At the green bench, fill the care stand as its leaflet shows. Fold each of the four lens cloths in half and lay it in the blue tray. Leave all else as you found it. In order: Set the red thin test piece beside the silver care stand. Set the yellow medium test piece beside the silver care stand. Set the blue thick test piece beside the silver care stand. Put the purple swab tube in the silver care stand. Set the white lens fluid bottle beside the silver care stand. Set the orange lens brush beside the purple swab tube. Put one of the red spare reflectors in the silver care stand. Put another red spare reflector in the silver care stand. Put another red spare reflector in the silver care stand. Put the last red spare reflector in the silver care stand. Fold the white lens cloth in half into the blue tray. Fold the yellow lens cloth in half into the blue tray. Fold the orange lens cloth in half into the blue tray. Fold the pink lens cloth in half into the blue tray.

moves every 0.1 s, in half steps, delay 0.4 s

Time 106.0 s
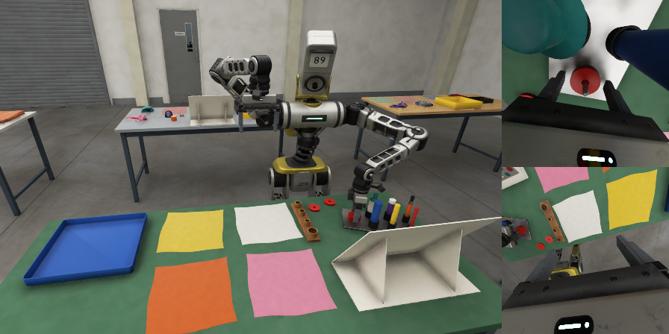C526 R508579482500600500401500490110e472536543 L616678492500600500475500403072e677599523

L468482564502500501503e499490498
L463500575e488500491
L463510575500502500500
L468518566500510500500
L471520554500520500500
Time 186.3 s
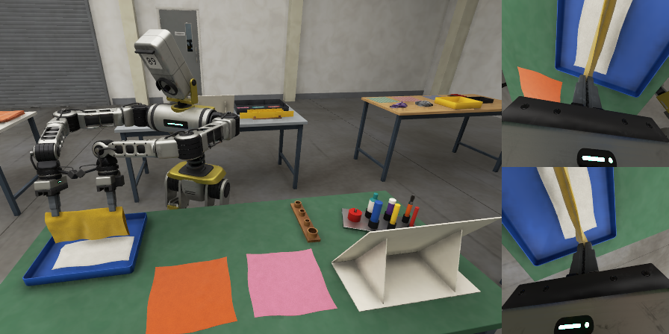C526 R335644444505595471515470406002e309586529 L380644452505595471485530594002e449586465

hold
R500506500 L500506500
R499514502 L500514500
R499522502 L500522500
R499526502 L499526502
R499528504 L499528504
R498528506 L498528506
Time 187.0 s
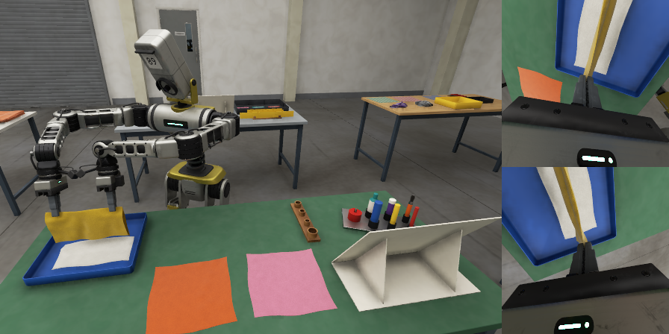C526 R335645444505595471515470406002e309586529 L380645452505595471485530594002e449587465

R497528512 L499528512e498506501
R498526516 L498526516
R497522518 L497522520
R496522522 L496522522
R496522522 L497522520
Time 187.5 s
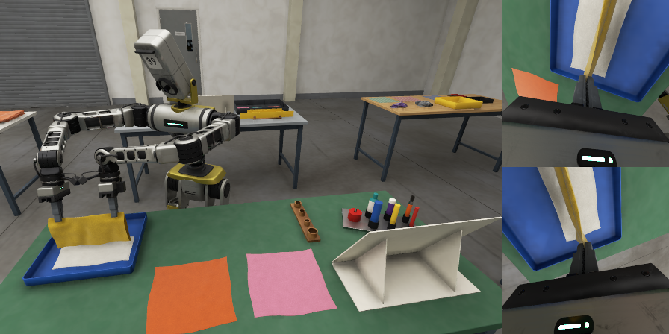C526 R335651445505595471515470406002e309589529 L380651452505595471485530594002e449590465

R497522520 L496522522
R496522522 L496522522
R496522522 L497520520
R496522522 L497522520
R497522520 L496524522
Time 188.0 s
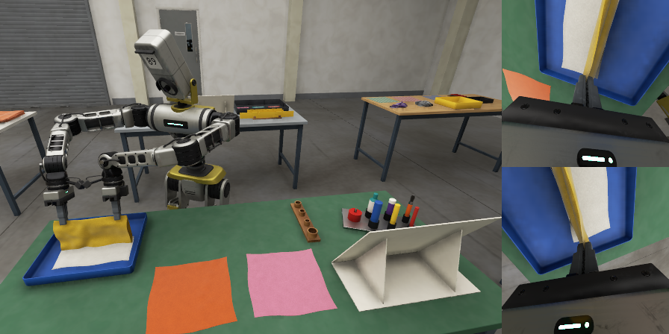C526 R334658451505595471515470406002e306592534 L379658458505595471485530594002e446594466

R497522520 L496522522
R497522520 L497522520
R497522520 L497522520
R497522520e497500510 L497522520
R497524520 L497524520
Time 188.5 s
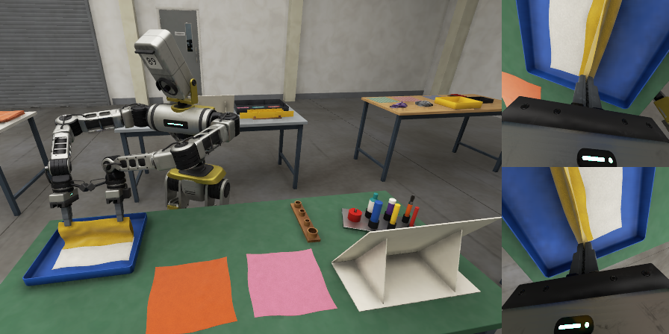C526 R333665457504595471515470406002e304594538 L378665464505595471485530594002e444597467

R497524520 L497524518
R497526520 L497524518
R497522518 L497522520
R497524520 L497522520
R497524520 L497522520
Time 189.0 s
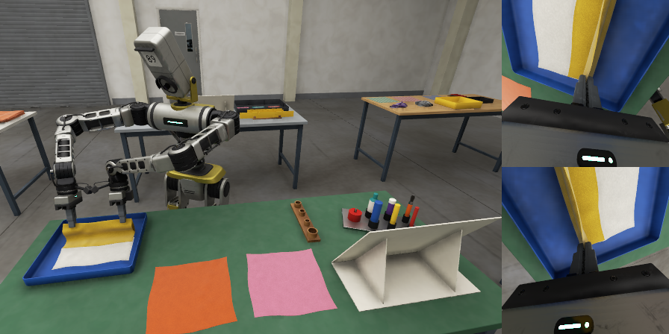C526 R332671462505596471515470406002e303595542 L377671470505595471485530594002e442600470

R498520516 L497522518
R498518514 L498518514
R497514512 L499514510
R498510508 L498510508
L499506504
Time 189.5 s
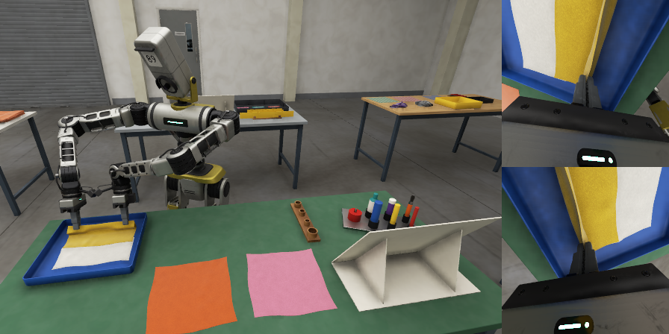C526 R331678468505595471515470406002e302598545 L376677475505595471485530594002e439605472

hold
R499502502
hold
hold
R499502504 L499500504
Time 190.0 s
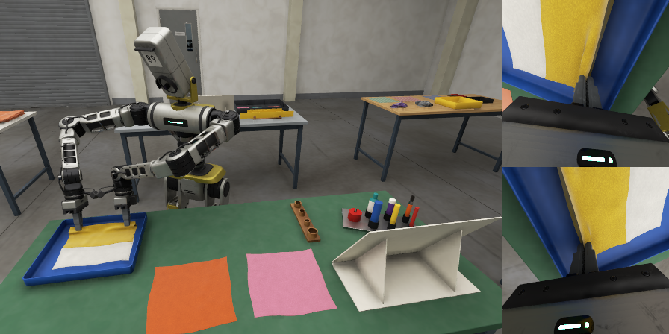C526 R331680470504595470515470406002e302598546 L376680477505595471485530594002e439606473

R497502510 L498500508
R497502512 L499500512
R499502510 L499500510
L498500506
R500500500500500500510 L499500502500500500510
R500498500500500500508 L500500500500500500508
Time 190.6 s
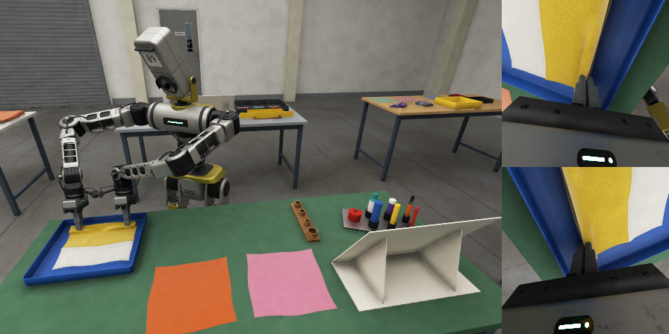C526 R330680472505595471515470406002e302598548 L376680479505595471485530594002e438606473

R500498500500500500509 L500498500500500500504
R500496500
R500496500500500500508 L500496500500500500511
R500496500
L500498500
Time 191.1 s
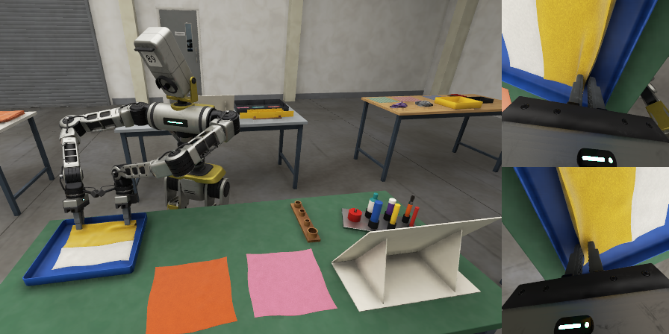C526 R330680472504596471515470406014e302598549 L375680479505595471485530594011e438606473

L500498500
hold
hold
hold
R500488500 L500488500
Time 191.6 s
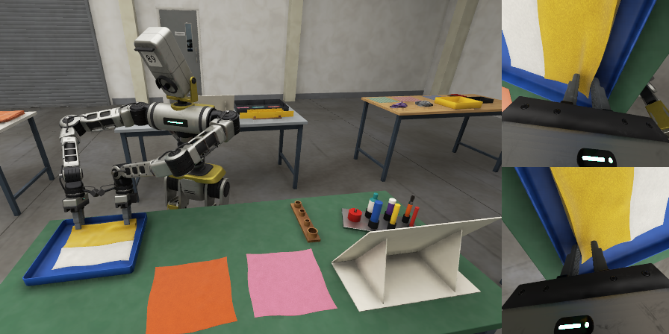C526 R330679472504596471515470406022e301598549 L375679480505595471485530594022e438606473

R499472502 L500474500
R499458502 L499458502
R500448500500500500504 L501448502500500500503
R508444494 L507444496
R514444487500500500508 L514444487500500500509
R520444479 L520446479
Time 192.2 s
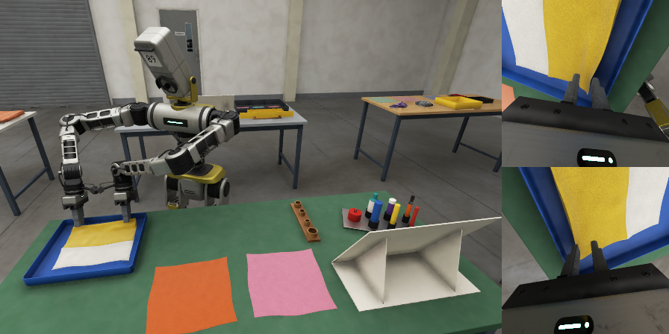C526 R330675473504596471515470406022e301597550 L375675480505595471485530594022e438604473

R523448475500500500506 L524448473500500500506e530466479
R526450472 L526450472e532464480
R526452472500500500506 L526452472500500500506
R526450472e509480467 L526450474
R526450474500500500504e511476468 L526450474501500498504
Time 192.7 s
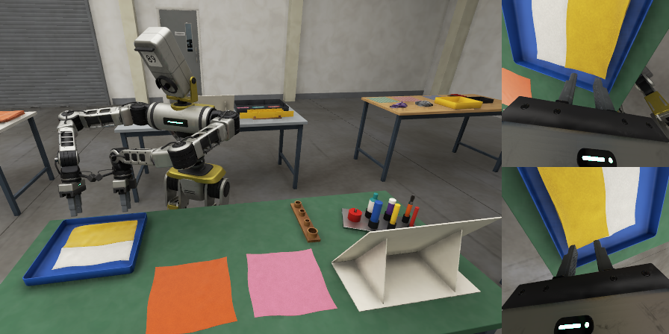C526 R334659468505595470515470406037e301591548 L380658476504595470485530594037e444595467

R523456475e512478472 L523456475
R520462479 L518462478500500500503
R515470483 L515472483
R511478489 L511478489
R506490493 L506490493
